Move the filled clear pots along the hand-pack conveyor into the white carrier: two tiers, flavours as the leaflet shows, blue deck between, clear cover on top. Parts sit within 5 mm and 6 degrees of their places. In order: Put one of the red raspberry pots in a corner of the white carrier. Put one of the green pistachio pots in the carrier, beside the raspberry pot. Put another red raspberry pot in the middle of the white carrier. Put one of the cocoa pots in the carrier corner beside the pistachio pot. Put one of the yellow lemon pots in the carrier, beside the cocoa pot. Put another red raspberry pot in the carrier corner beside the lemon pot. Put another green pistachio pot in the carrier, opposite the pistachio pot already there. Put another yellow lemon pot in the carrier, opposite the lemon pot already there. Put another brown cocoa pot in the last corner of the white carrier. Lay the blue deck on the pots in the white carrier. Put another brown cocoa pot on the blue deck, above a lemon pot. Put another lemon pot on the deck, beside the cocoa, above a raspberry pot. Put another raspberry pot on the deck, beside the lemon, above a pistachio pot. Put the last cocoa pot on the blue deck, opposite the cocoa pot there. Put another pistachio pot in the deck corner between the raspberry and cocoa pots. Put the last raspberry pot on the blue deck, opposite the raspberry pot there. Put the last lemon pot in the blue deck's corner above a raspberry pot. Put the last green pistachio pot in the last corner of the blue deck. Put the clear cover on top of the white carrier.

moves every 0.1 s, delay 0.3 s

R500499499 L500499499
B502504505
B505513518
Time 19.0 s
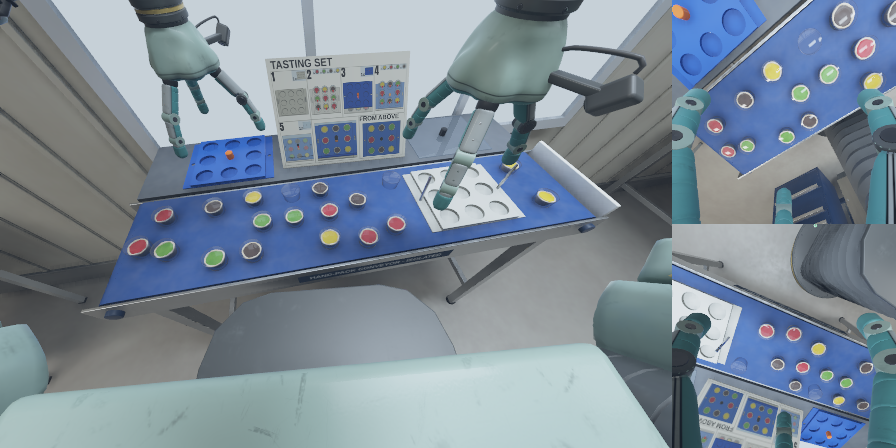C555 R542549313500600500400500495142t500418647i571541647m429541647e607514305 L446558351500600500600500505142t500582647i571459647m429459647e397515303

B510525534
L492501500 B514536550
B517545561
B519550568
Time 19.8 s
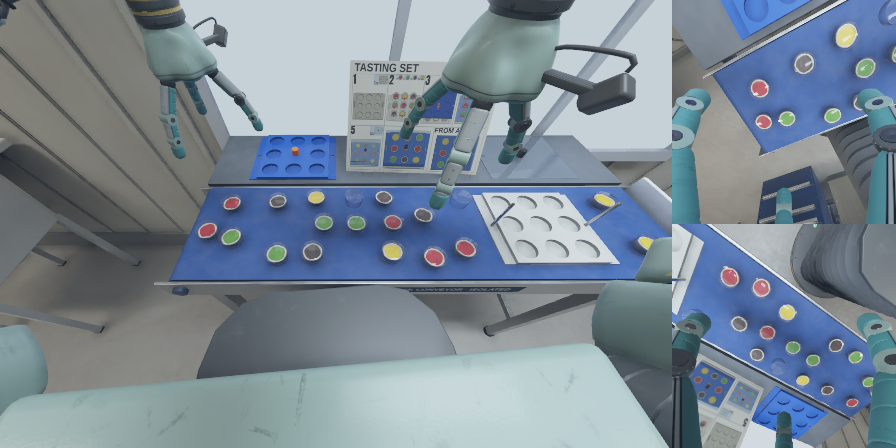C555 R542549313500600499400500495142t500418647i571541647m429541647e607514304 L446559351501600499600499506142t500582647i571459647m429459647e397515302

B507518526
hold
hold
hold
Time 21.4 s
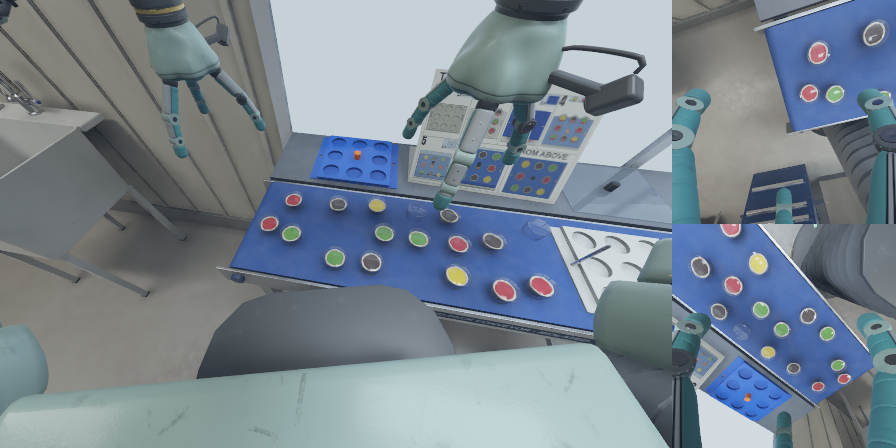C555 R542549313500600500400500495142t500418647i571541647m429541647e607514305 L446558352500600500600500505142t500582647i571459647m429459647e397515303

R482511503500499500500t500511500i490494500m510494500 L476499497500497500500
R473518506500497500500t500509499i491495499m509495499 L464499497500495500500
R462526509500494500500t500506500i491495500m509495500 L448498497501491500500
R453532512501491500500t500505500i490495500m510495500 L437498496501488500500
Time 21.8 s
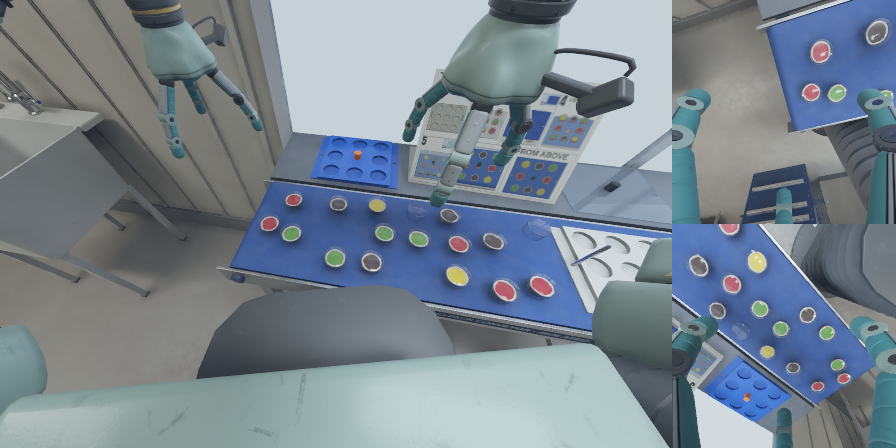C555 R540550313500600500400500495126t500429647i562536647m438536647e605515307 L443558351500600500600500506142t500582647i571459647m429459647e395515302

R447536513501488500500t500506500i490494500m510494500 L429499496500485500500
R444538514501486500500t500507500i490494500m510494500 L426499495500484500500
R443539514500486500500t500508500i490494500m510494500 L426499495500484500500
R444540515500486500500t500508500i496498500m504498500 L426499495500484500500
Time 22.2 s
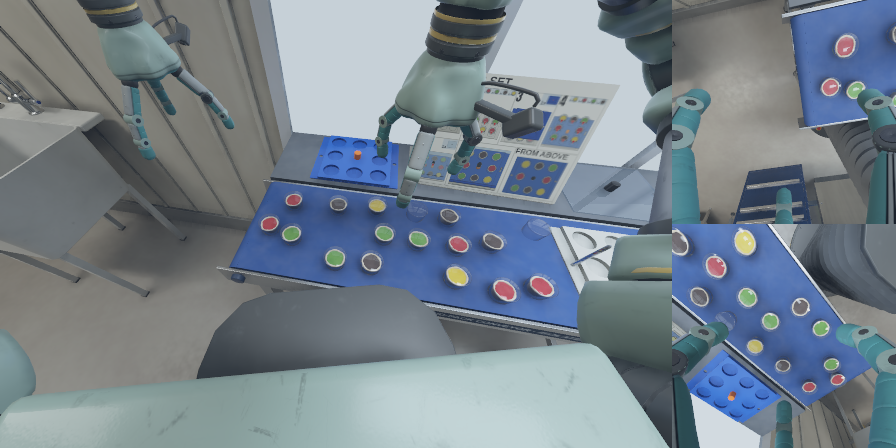C555 R525561318500600500401500484102t500437647i549529647m451529647e594519316 L423558351500600500598500520142t500582647i571459647m429459647e386516294

R444540515500486501500t500508500i496498500m504498500 L426499495500484501500
R444540515500485501500t500508500i498498500m502498500 L428498495500485501500
R444539515501485501500t500499500i497498500m503498500 L435498495500489501500
R445539514501485501500t500508499i484491497m516491497 L445498495500493501500
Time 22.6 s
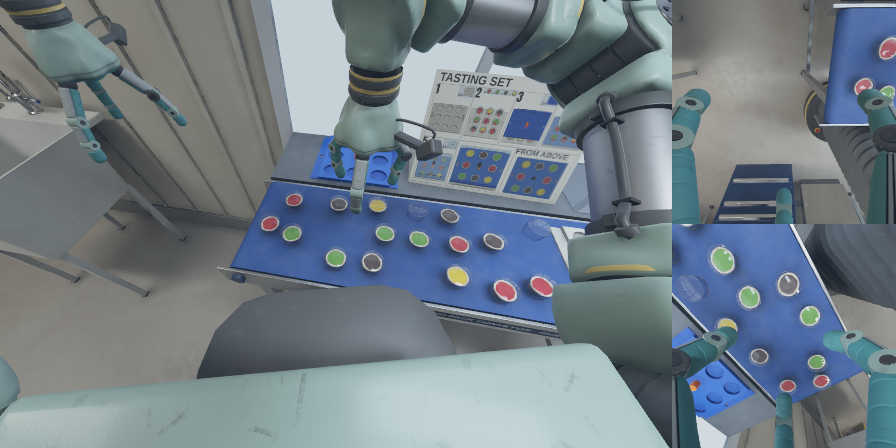C555 R509572323501600499404501471087t500446647i543525647m457525647e578526325 L402558351501600500594499535142t500582647i571459647m429459647e378517286

R445539514501485501500t500502500i497499500m503499500 L459498496
R445539515501486501500t500514498i487493497m513493497 L472498497
R445539515501486501500t500501500i507504501m493504501
R445540515501486501500
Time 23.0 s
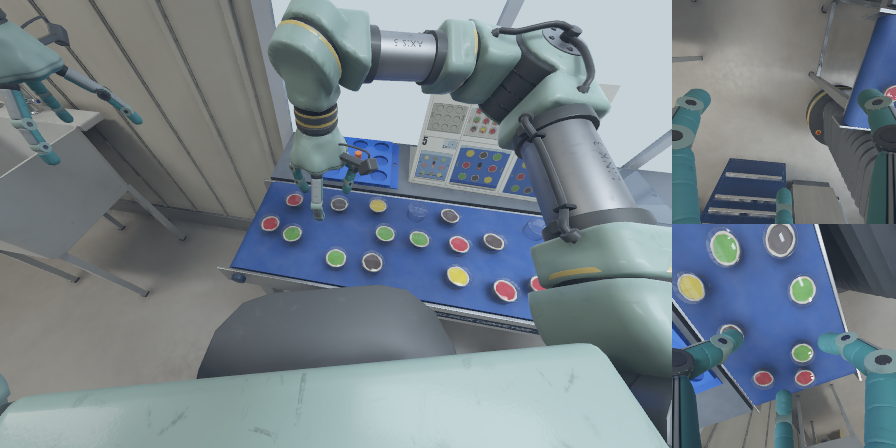C555 R492585328501600500410500456067t500452646i533519646m467519646e561532329 L383558350501600500590500544142t500582647i571459647m429459647e376517282

R445539514500487501500
R447539514500489501500
R454536512501492500500i502501500m498501500 L501498498
R464533510
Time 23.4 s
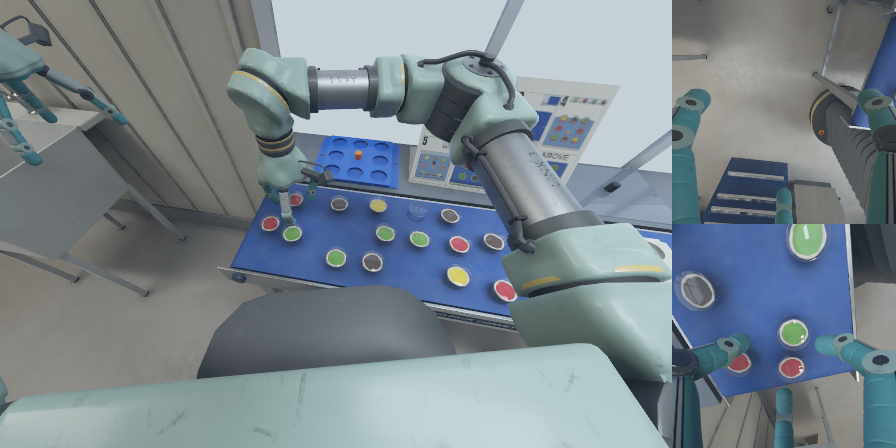C555 R474598334500600499418500443074t500454646i539523647m461523647e544540330 L379558350500600500590500544142t500582647i571459647m429459647e375517281

R476525506
R487519503
R495511501 L502498499
R499505500500500501500
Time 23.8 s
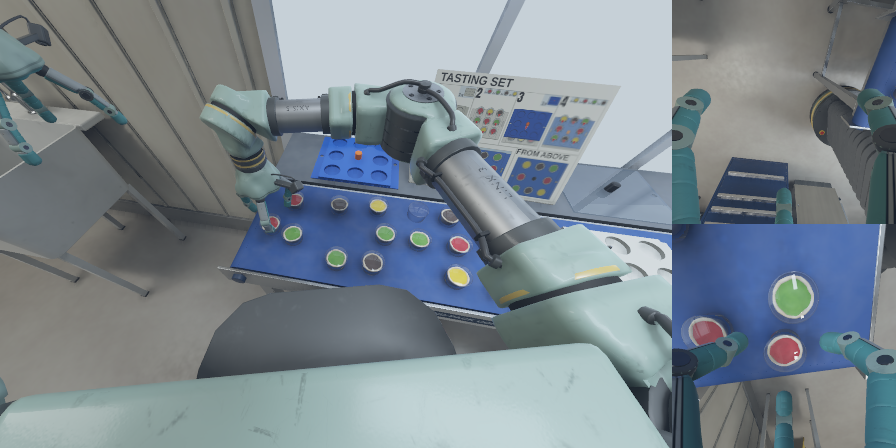C555 R461609338501600500422501437077t500454646i540523647m460523647e530546328 L379558350500600500590500544142t500582647i571459647m429459647e376517281

hold
hold
hold
hold
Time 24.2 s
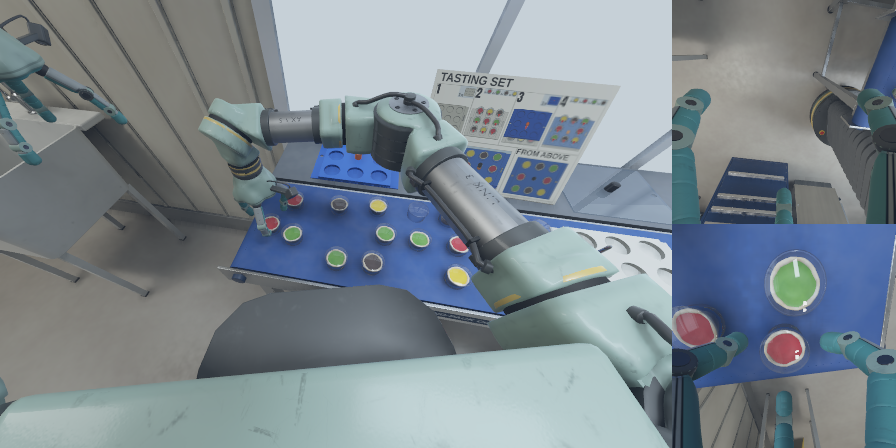C555 R459612339500600500422500437077t500453646i540523647m460523646e529548327 L379558350500600500590500544142t500582647i571459647m429459647e375517281

hold
R502498498 L503498498
R503497498 L503497498
L503497498
hold
L502498498
hold
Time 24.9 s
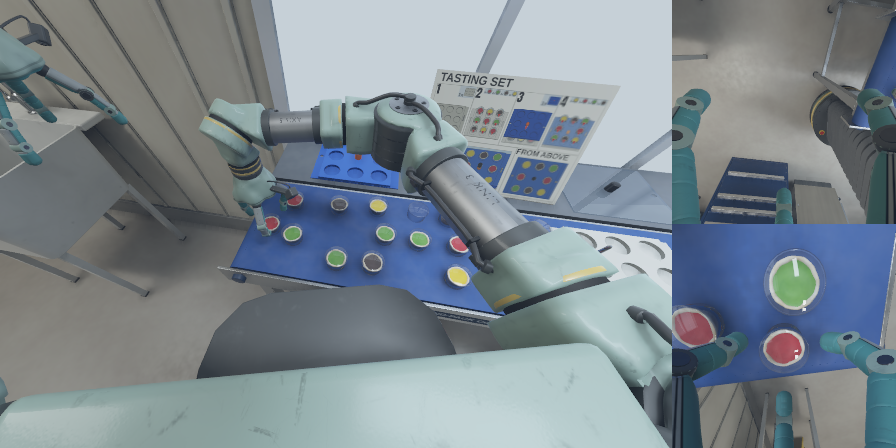C555 R459612338500600500422500437077t500453646i540523647m460523646e529548327 L379558350500600500590500544142t500582647i571459647m429459647e375517281

hold
R502505498t500506500i495497500m505497500
R502512498t500512500i490494500m510494500
R502517498t500512500i490494500m510494500
R502516498t500504500i497498500m503498500
R502511498t500507499i491494498m509494498
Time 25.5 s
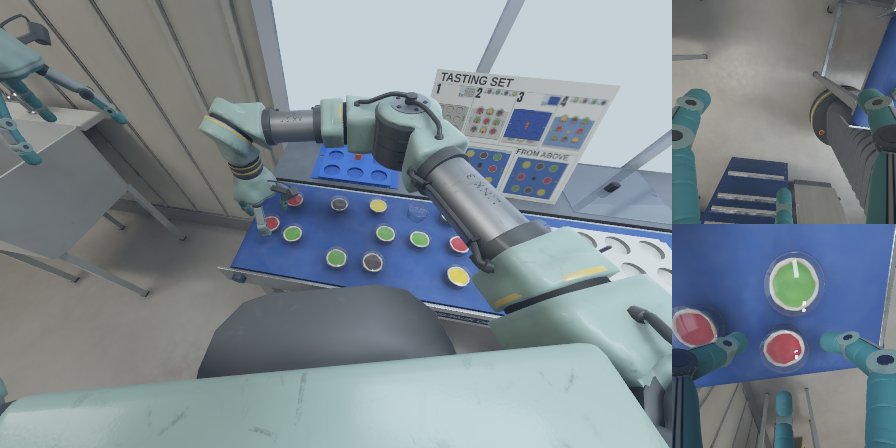C555 R460612338500600500422500437073t500456646i538522647m461522647e529549327 L379558350500600500590500544142t500582647i571459647m429459647e375517281

Rt500503500i497498500m503498500
R501501499t500507499i491495498m509495498
Rt500515495i481490493m519489493
Rt500522491i472484486m528484486
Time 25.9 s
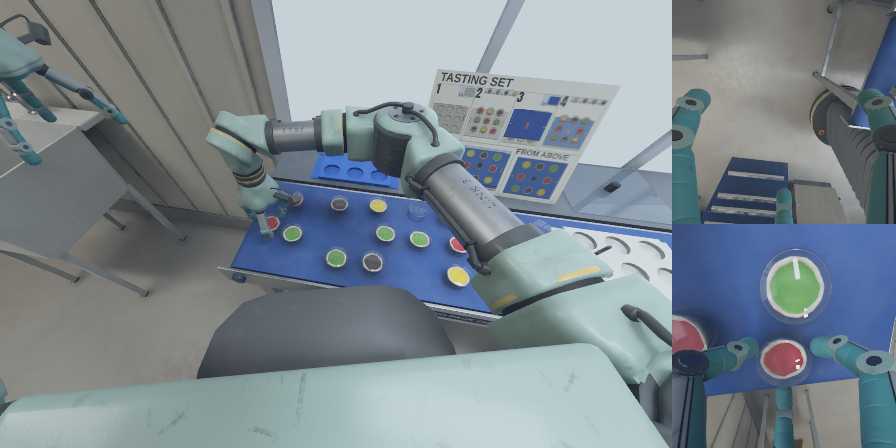C555 R460617338500600500422500437052t500466646i530517646m470517646e529552327 L379558350500600500590500544142t500582647i571459647m429459647e375517281

R501498499t500519493i476487489m524486489
R501494499t500515494i480489491m520489491
R502487499t500513496i482490493m518490493
R505475498t500512496i484491493m517491493
R511464498i484491494m516491494
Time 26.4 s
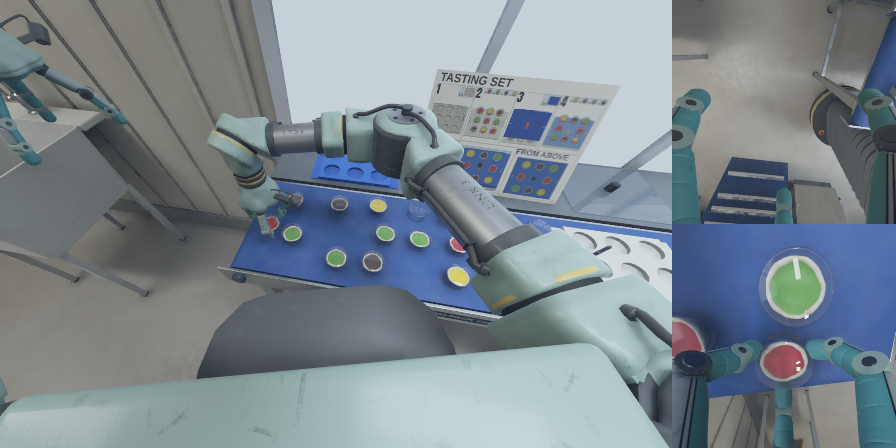C555 R460617338500600500422500437048t500469646i528516646m472516646e529552327 L379558350500600500590500544142t500582647i571459647m429459647e375517281

R526458497t500511496i485492494
R542459497m515492494
R558465496
R568473495t500511497e564486508
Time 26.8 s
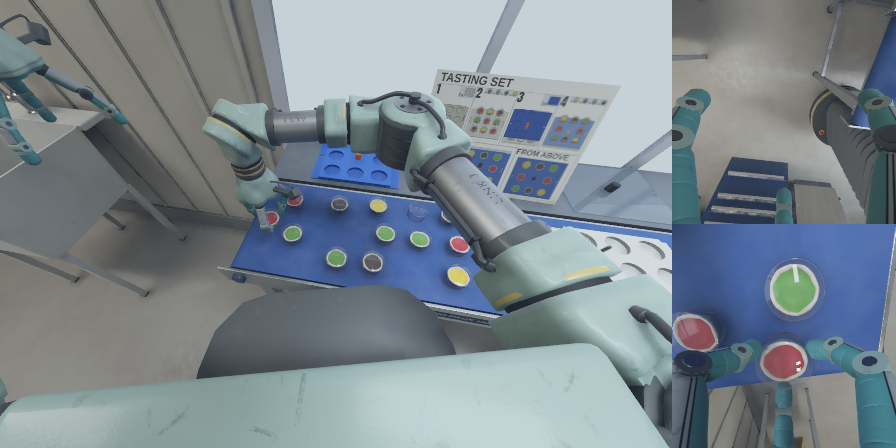C555 R462609338500600500422500437048t500468646i528516646m472516646e533546328 L379558350500600500590500544142t500582647i571459647m429459647e376517281

R573481495e569492505
R575487494e571496501
R576491495
R576494494
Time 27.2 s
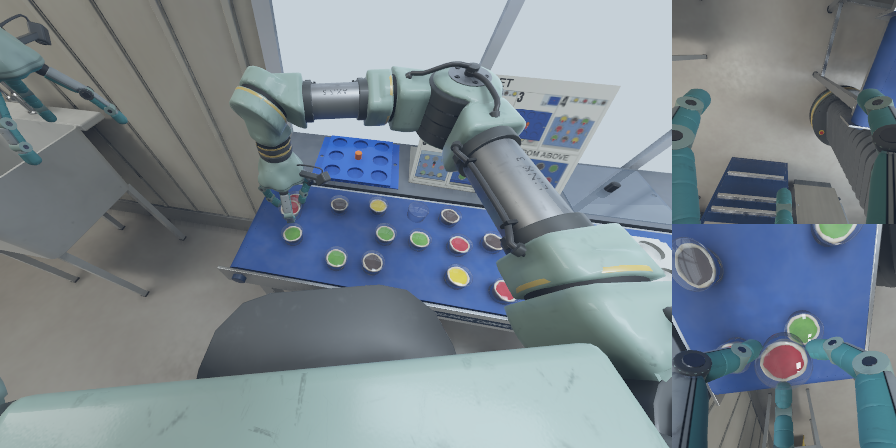C555 R484599336500600500422500437048t500468646i528516646m472516646e552540330 L379558350500600500590500544142t500582647i571459647m429459647e375517281

R576495494
R576496494
R577497494
R577497494
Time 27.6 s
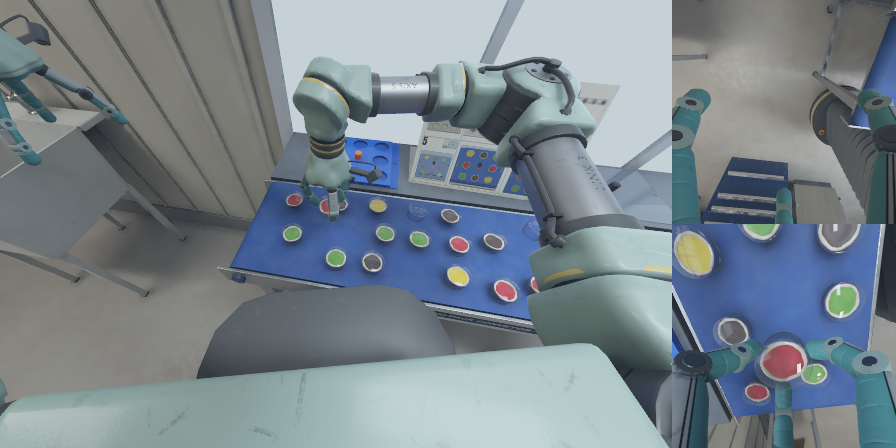C555 R505597335500600500422500437048t500468646i528516646m472516646e575539328 L379558350500600500590500544142t500582647i571459647m429459647e375517281

R577498494
R576498495
R576498495
R576497495
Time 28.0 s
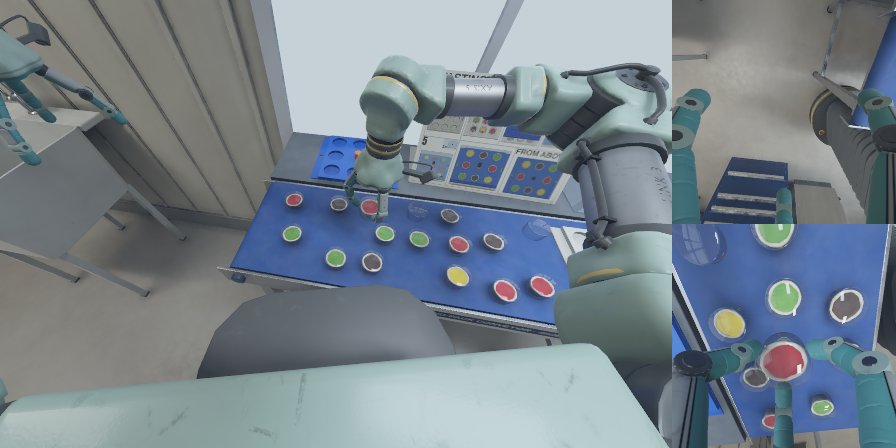C555 R529596333500600500422500437048t500468646i528516646m472516646e598539319 L379558350500600500590500544142t500582647i571459647m429459647e375517281

R576497494
R576498494
R576498494
R576498495
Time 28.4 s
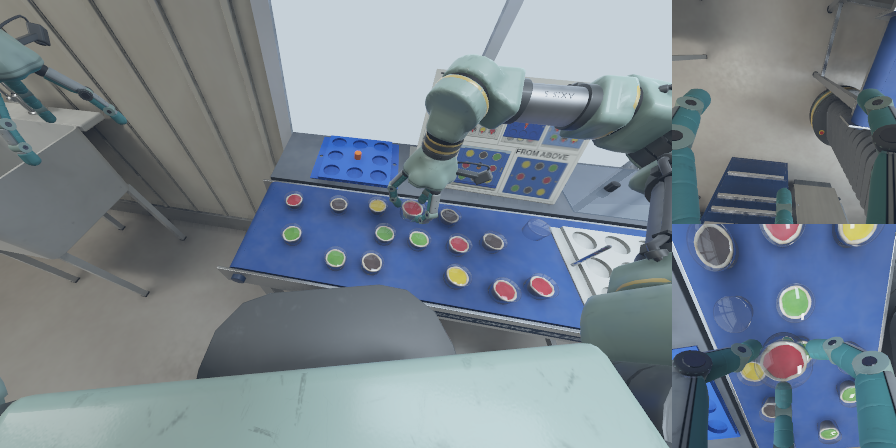C555 R555596331500600500422500437048t500468646i528516646m472516646e618539304 L379558350500600500590500544142t500582647i571459647m429459647e375517281

R576497494
R576497494
R576497494
R576497495
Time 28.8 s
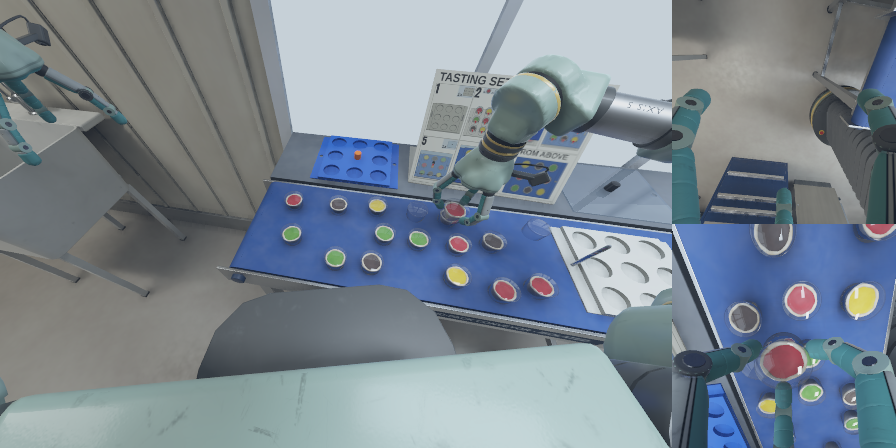C555 R576596329500600500422500437048t500468646i528516646m472516646e632540286 L379558350500600500590500544142t500582647i571459647m429459647e375517281

R575498494
R575498494
R575498494
R576498494
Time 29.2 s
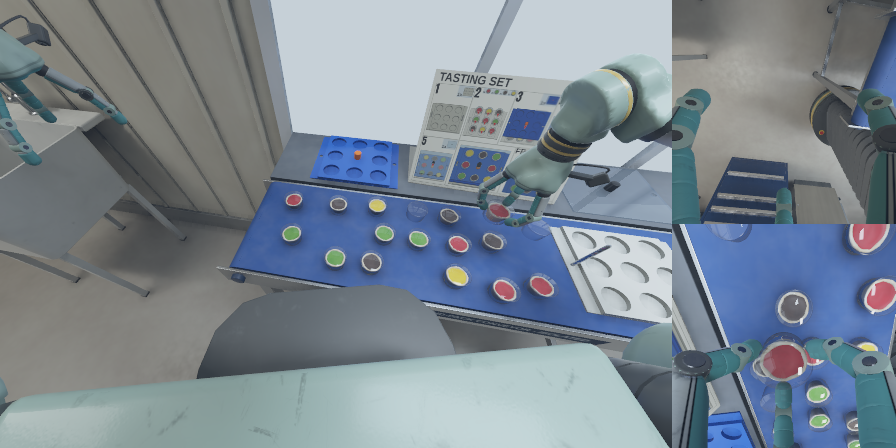C555 R600595327500600500422500437048t500468646i528516646m472516646e640543269 L379558350500600500590500544142t500582647i571459647m429459647e375517282

R576499494
R575501494
R575504495
R574509494
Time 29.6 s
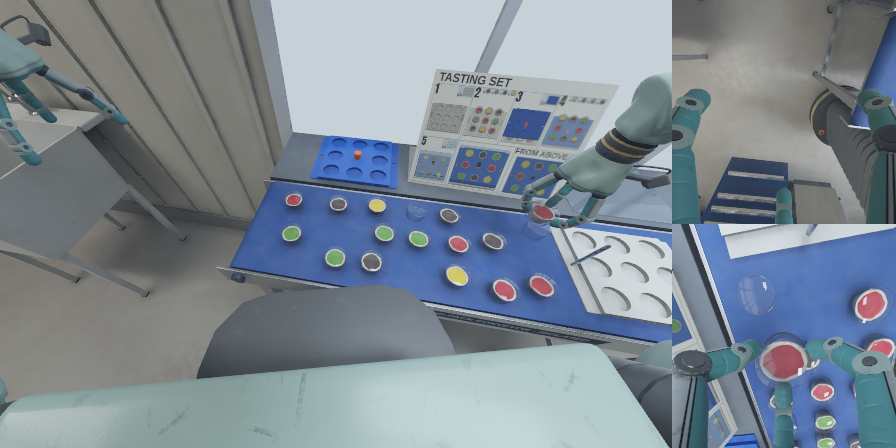C555 R627595325499600500422500437048t500468646i528516646m472516646e643546258 L379558350500600500590500544142t500582647i571459647m429459647e374517282

R571517494
R566525495
R552533496i486493495m515494495
R536536496t500509497i487494496m514494496
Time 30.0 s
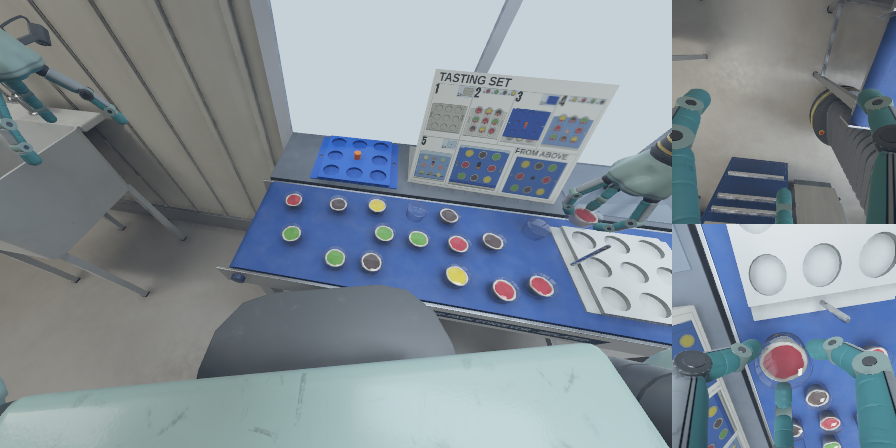C555 R650599323499600500422499437047t500469646i528515645m472515645e644548254 L379558350500600500590500544142t500582647i571459647m429459647e374517282

R520532497i488494496m513495496
R509524498t500508497i488495496
R502514499m512495496
hold
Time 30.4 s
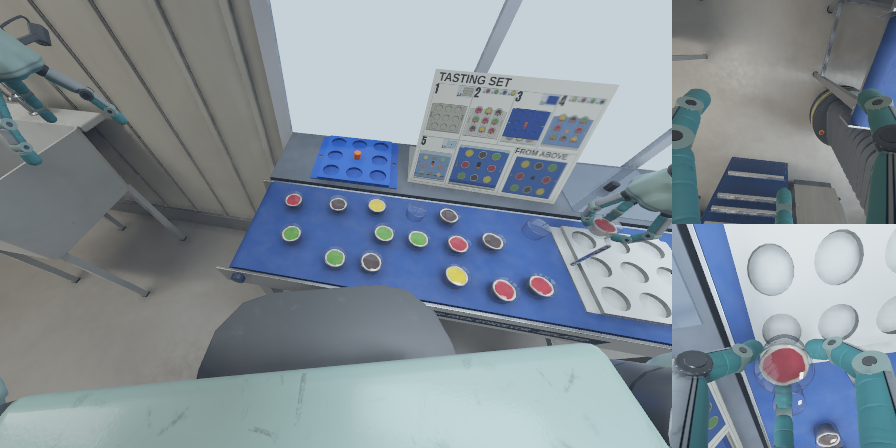C555 R661609322499600500422499437047t500469646i528515646m472516646e644549254 L379558350500600500590500544142t500582647i571459647m429459647e374517282

R499501499t500507498m512494496
Rt500508498i487494496m513494496
hold
hold
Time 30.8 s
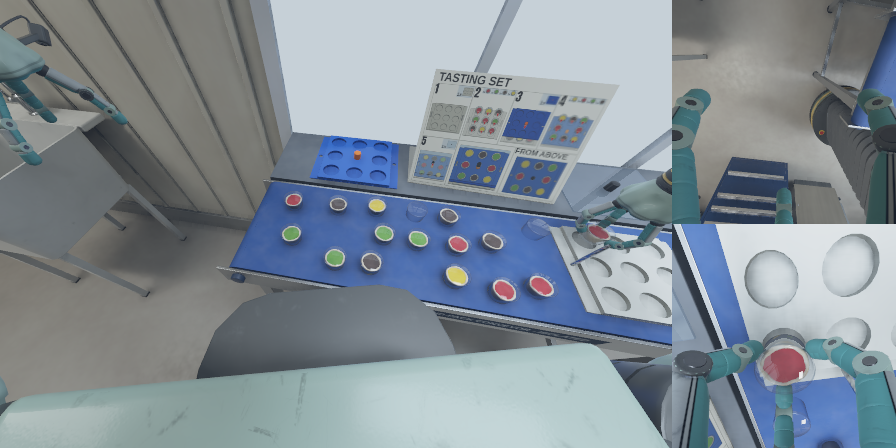C555 R662613322500600500422500437047t500469646i528515646m472516646e644550254 L379558350500600500590500544142t500582647i571459647m429459647e374517282

hold
Rt500507497i487495496m512494496
R497498499i488496496m512495496
Rt500507498m511495497
Ri487495496m513494496
Rt500509497i485493495m515493495
hold
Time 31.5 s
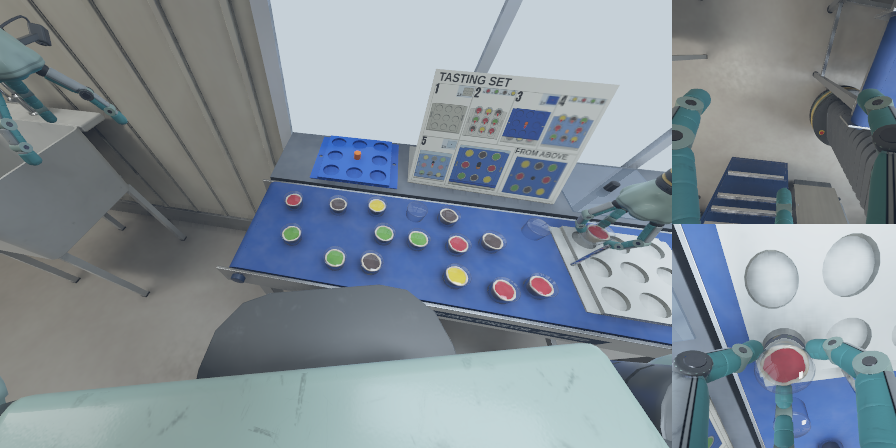C555 R662613322500600500422500437047t500469645i528516646m472516646e644550254 L379558350500600500590500544142t500582647i571459647m429459647e374517282

Ri486494495
Rt500508497m514494495
hold
R500500499
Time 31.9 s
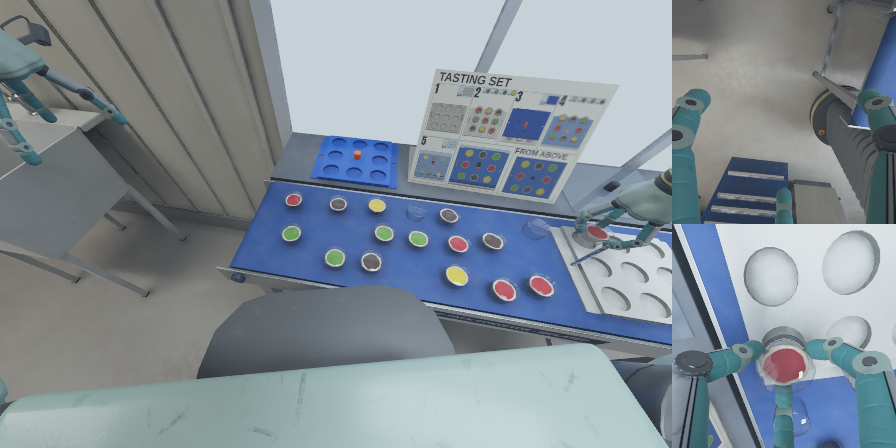C555 R661613322500600500422500437047t500470645i528516646m472516646e644550254 L379558350500600500590500544142t500582647i571459647m429459647e374517282

R500503500
R500505500i485494495m515493495
R500506500
R500506499
R500506499
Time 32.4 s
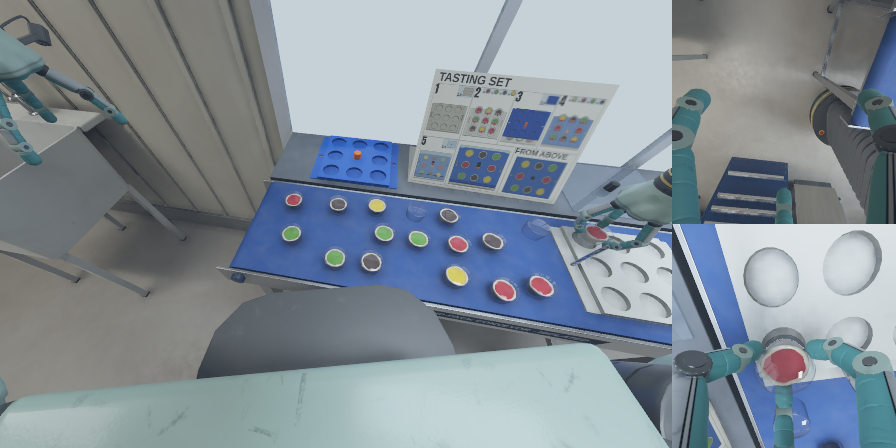C555 R661614322500600500422500437047t500470645i527516646m472516646e644550254 L379558350500600500590500544142t500582647i571459647m429459647e374517282

R499506499
R499505499
R499505499
hold
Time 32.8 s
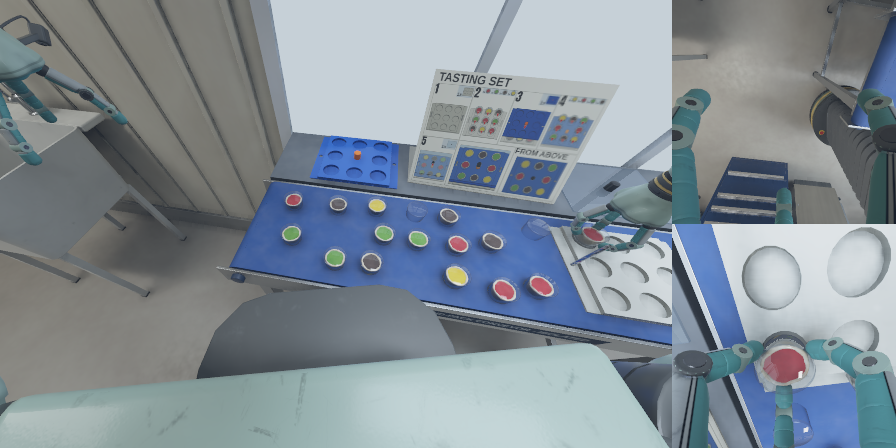C555 R662616322500600500422500437047t500470645i527516646m472516646e644550254 L379558350500600500590500544142t500582647i571459647m429459647e374517282

R499502499
hold
hold
hold
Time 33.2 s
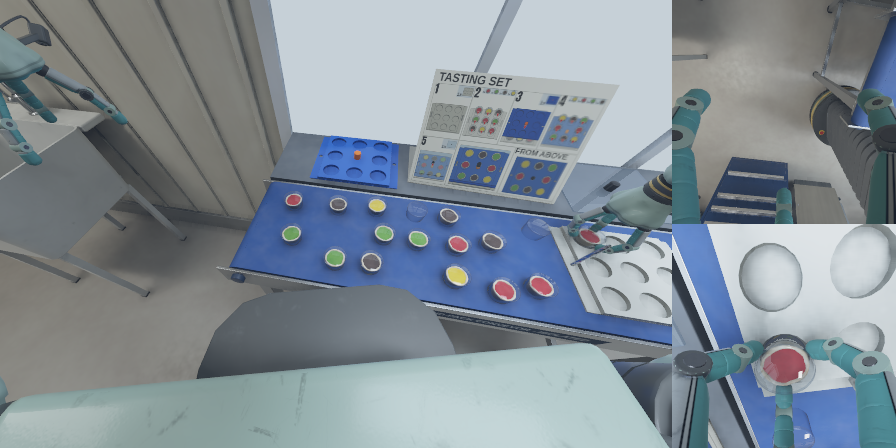C555 R662618323500600500422500437047t500470645i527516646m472516646e644550255 L379558350500600500590500544142t500582647i571459647m429459647e374517282

R500498499t500506499i489496497m511496497
R500497499t500502499i497499499m503499499
Rt500499500i501500500m499500500
R499497499t500498500i502501500m498501500
R499493499t500497500i503502500m497501500
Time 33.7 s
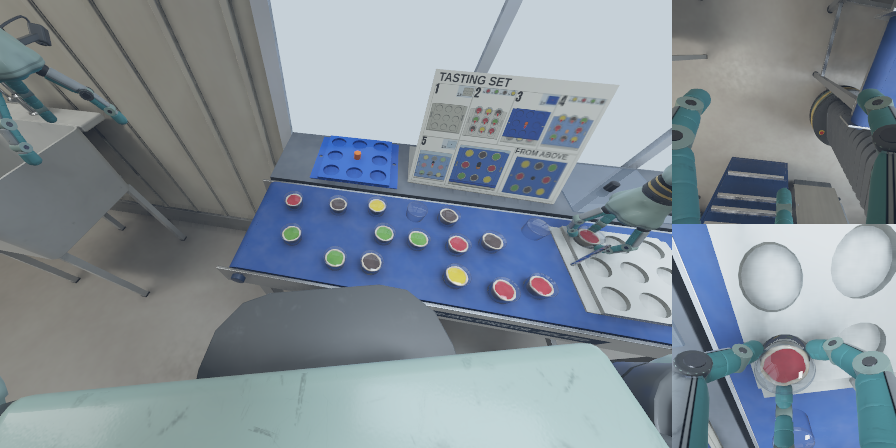C555 R662618323500600500422500437048t500469646i528516646m472516646e644550255 L379558350500600500590500544142t500582647i571459647m429459647e374517282

R498486499t500495500i504502500m497502500
R496475501t500487500i510506500m490506500
R491466504t500488501
R478467513500499500500t500491501i507504501
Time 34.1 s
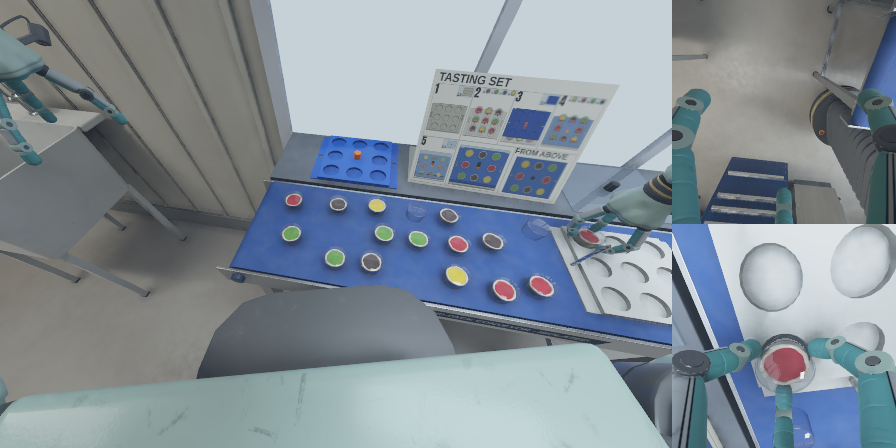C555 R662617323500600500422500437054t500466645i531518646m469518646e644550254 L379558350500600500590500544142t500582647i571459647m429459647e374517282

R464473520500498500500t500496501
R447484523500496500500
R436492520500495500500i501501500m499501501
R428497514500493500500
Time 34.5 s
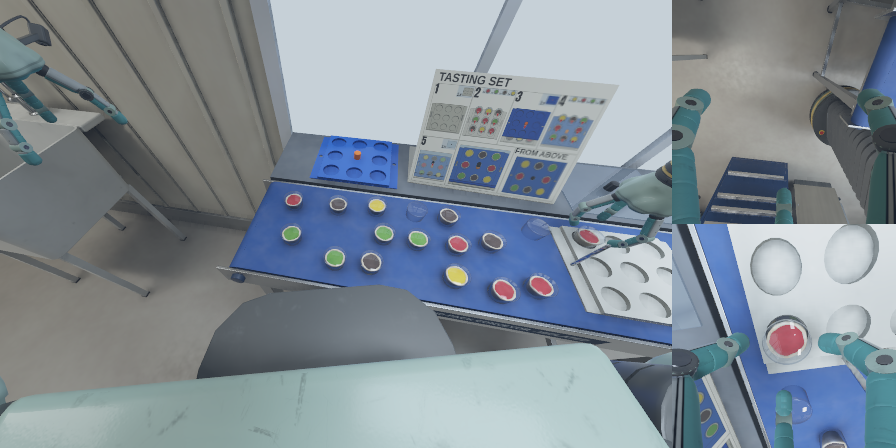C555 R656607326500600500423500436076t500454646i540523647m460523646e643549257 L379558350500600500590500544142t500582647i571459647m429459647e374517282

R424499507500492501500
R423499502500491501500
R423499499500490501500
R423499497500490500500e491495526
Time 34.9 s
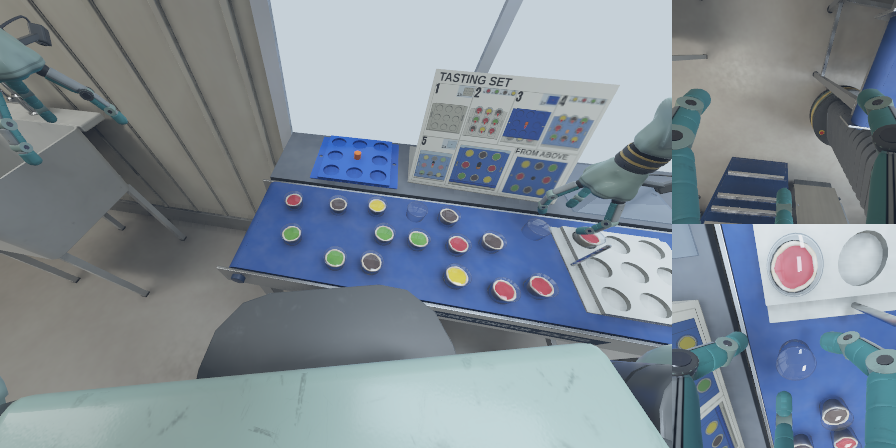C555 R636606332501600500427501431078t500453647i541524647m459524647e642548262 L379558350500600500590500544142t500582647i571459647m429459647e374517282

R423499497500490500500e488494531
R422500496500490501500
R423500495500490501500
R423500495500490501500
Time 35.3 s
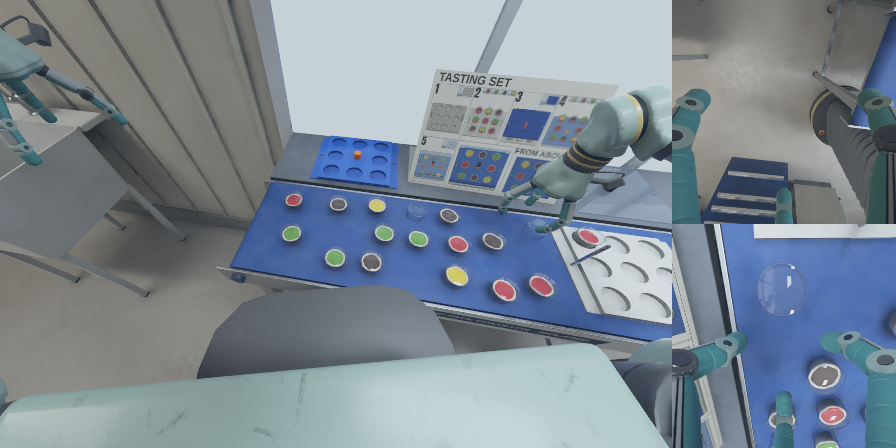C555 R612606333501600500435501424078t500453647i541524647m459524647e640547269 L379558350500600500590500544142t500582647i571459647m429459647e374517282

R423499495500490501500
R423500495500490501500
R423500495500490501500
R423500495500490500500e459497555
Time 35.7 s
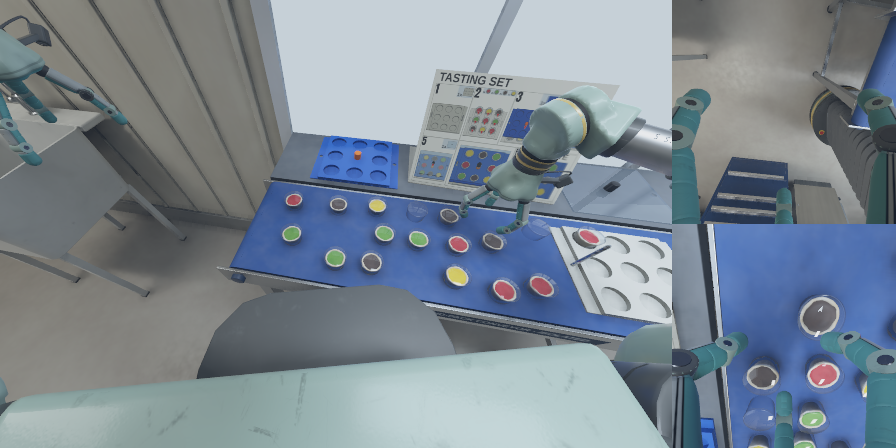C555 R587606333500600500444501417078t500453647i541524647m459524647e635546281 L379558350500600500590500544142t500582647i571459647m429459647e375517282

R423499495500490500500
R424499495500490500500
R424500494500490501500
R424500494500490501500
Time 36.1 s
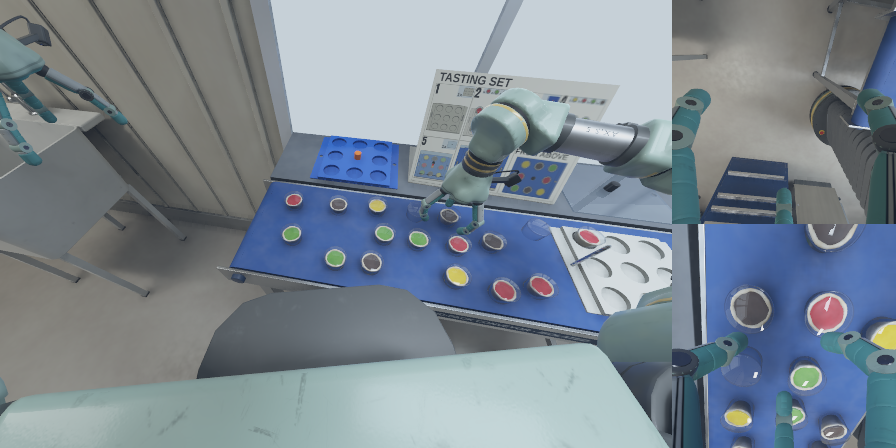C555 R563607332500600500453501412078t500453647i541524647m459524647e624546298 L379558350500600500590500544142t500582647i571459647m429459647e375517281

R424500494500490501500
R424500495500490501500
R424500495500490500500
R424500495500490500500
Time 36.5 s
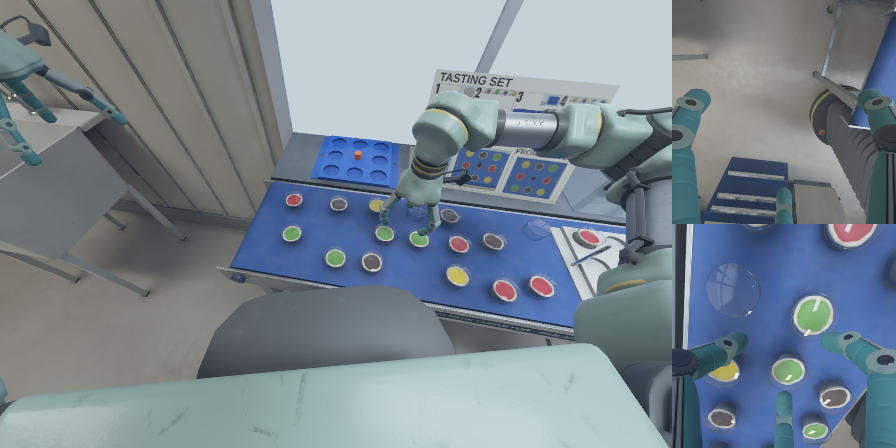C555 R539607331500600500463500407078t500453647i541524647m459524647e607546314 L379558350500600500590500544142t500582647i571459647m429459647e375517281

R424500495500490501500
R424500495500490501500
R424500495500491501500
R424500495500492501500
